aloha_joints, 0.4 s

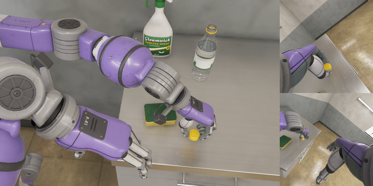R joints 131 40 -64 99 -109 100 -127, 563 -148 268, 0 0 -100, 100 0 0, 96, tips 15 -12 123, 21 106 124, 4 106 125, -13 107 122. L joints 117 6 -77 42 55 -65 40, 748 40 59, 1 0 -100, -100 0 -1, 25, tips 15 -27 124, 21 -66 126, 4 -67 125, -12 -60 122. Torso joints 362. Camera 634 -359 711, -6 63 -77, 100 10 0
[2.034, 0.106, -1.347, 0.739, 0.956, -1.129, 0.690, 0.26, 0.015, -0.027, 0.124, 0.021, -0.066, 0.126, 0.004, -0.067, 0.125, -0.012, -0.060, 0.122, 2.290, 0.695, -1.116, 1.725, -1.907, 1.753, -2.225, 1.00, 0.015, -0.012, 0.123, 0.021, 0.106, 0.124, 0.004, 0.106, 0.125, -0.013, 0.107, 0.122, 0.362]

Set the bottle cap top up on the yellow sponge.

[2.028, 0.433, -1.349, 1.283, 0.959, -1.289, 0.865, 0.09, 0.016, -0.041, 0.120, 0.021, -0.058, 0.124, 0.005, -0.062, 0.123, -0.012, -0.060, 0.122, 2.290, 0.695, -1.116, 1.725, -1.907, 1.754, -2.225, 1.00, 0.015, -0.012, 0.123, 0.021, 0.106, 0.124, 0.004, 0.106, 0.125, -0.013, 0.107, 0.122, 0.362]
